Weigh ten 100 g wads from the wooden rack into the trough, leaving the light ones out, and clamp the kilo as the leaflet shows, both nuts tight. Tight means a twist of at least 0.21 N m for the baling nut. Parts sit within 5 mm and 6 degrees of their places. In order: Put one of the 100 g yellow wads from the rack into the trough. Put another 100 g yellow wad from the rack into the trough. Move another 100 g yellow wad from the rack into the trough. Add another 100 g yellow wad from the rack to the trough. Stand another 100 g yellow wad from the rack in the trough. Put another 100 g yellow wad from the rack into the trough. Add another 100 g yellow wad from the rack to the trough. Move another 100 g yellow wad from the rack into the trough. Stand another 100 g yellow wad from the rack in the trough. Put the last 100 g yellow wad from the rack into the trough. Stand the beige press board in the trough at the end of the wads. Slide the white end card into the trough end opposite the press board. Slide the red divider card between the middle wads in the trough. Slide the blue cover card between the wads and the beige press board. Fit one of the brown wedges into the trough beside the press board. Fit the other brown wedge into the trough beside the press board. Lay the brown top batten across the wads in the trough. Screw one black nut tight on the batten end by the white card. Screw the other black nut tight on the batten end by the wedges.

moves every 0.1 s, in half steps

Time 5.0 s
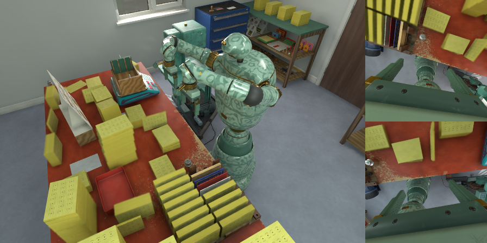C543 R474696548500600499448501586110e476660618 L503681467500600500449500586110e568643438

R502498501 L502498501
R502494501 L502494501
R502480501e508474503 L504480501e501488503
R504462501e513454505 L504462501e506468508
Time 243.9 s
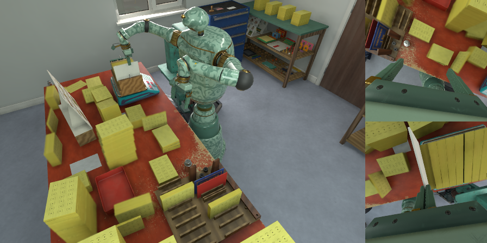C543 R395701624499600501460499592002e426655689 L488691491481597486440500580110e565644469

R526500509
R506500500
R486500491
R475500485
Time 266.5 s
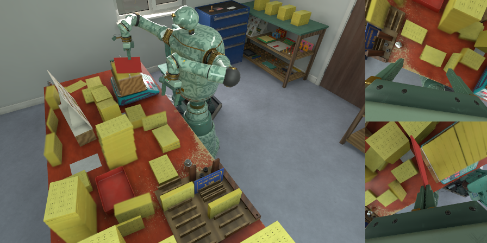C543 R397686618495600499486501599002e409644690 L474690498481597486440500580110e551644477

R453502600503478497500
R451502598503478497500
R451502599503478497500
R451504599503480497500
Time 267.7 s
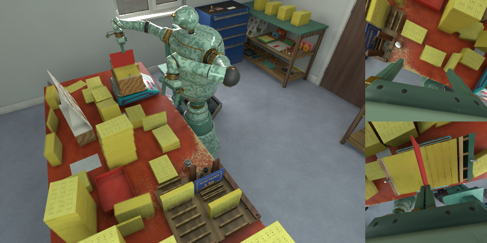C543 R377695661500600500460500592002e424665710 L474690498481597486440500580110e551644477

hold
hold
R506502496499500502500
R510506491499500504500
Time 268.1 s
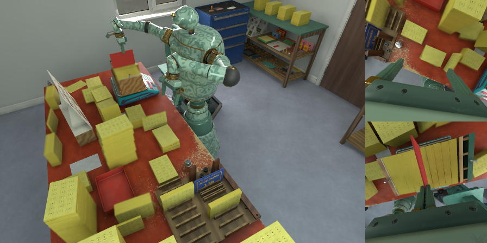C543 R377695661499600500460500592002e424666711 L474690498481597486440500580110e551644477

R510508489496498505500
R510508491
R506504494499500502500
R503504499
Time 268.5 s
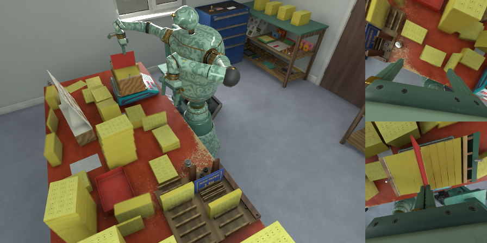C543 R379697659497600499460500592002e425667711 L474690498481597486440500580110e551644477

R502510501
R502518501
R500524500
R500522500
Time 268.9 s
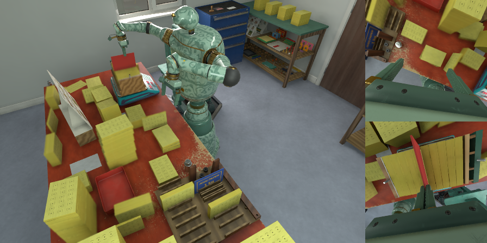C543 R379701659497600499460500592002e426668712 L474690498481597486440500580110e551644477

R500514500
hold
hold
hold
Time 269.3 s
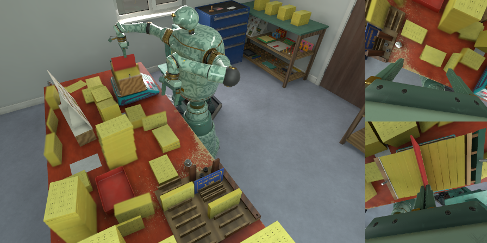C543 R379703659497600499460500592002e426668712 L474690498481597486440500580110e551644477

R504544501494500511500e525540513
R508586503491500520500e549572523
R508584501492500516500e546560520
R508562501495500507500e528524512
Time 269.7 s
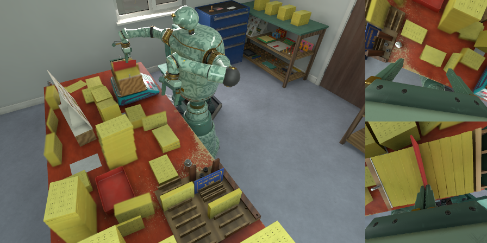C543 R380716659487599495460500592002e433678715 L474690498481597485440500580110e551644477

R513536505
R519516507499500497500
R508506503504500489500
R489508494509500480500e453448482
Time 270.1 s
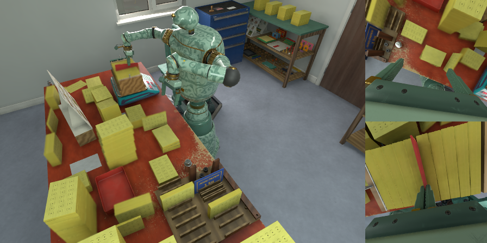C543 R382721660488599495460500592002e435679716 L474690498481597486440500580110e551644477

R484516492510500476500e446438477
R487522494508500482500
R493522495504500489500
R496516499502500494511
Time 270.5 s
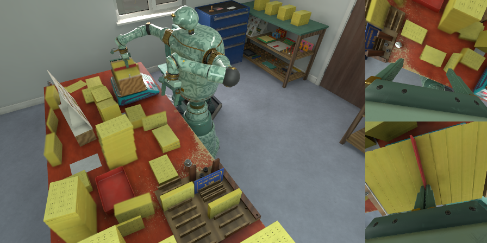C543 R379725659502600501460500592002e426669712 L474691498481597486440500580110e551644477

R498510499
hold
hold
R502494501
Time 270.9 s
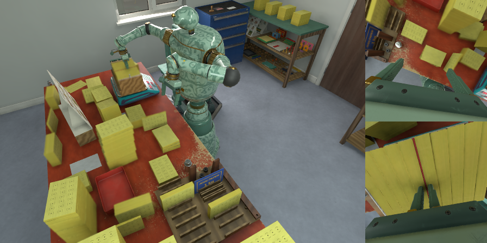C543 R378727658503600501460500592013e425669711 L474691498481597486440500580110e551644477

R503466499
R503440491
R512438464498504506500
R523448438496508511500
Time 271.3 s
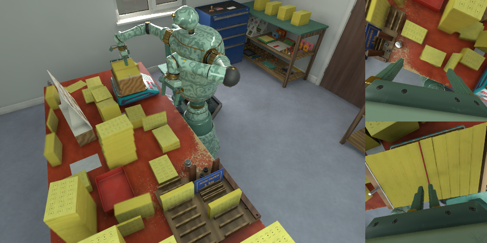C543 R379717655501600500461500592013e425667711 L474690498481597485439500580110e551644477

R533468423498512512500
R540486416498516512500
R542494415496518511500
R541496417496520511500
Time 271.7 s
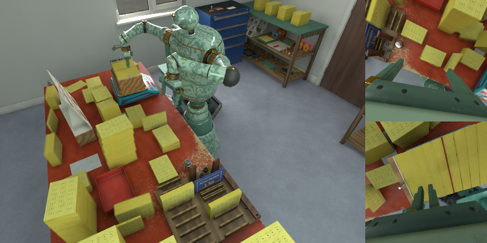C543 R387712637491600499472498596013e418662705 L474691498481597485439500580110e551644477

R541496417496520511500e459458448
R542494415496518511500
R540494414496518511500
R542496415494518511500
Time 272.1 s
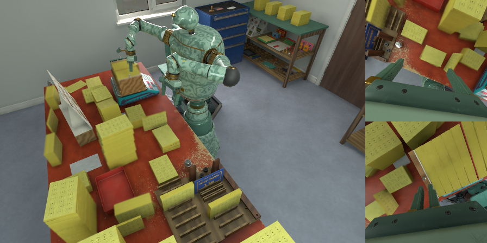C543 R396712619482598499486498599013e408652692 L474690498481597485439500580110e551644477

R541496417494518511500
R538496422496518511500
R523496451
R508498482497504501500
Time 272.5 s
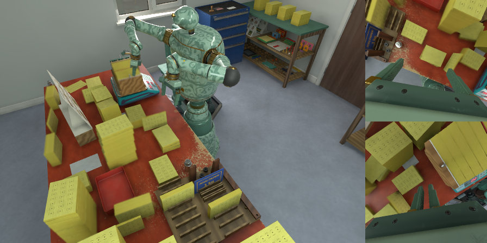C543 R403711604475597500498499600013e401643673 L474691498481597486439500580110e551644477

hold
hold
hold
hold
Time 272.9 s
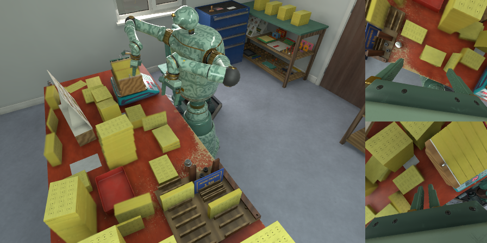C543 R403711604475597499498501600013e401643673 L474690498481597485440500580110e551644477

R501498498
hold
hold
hold
hold
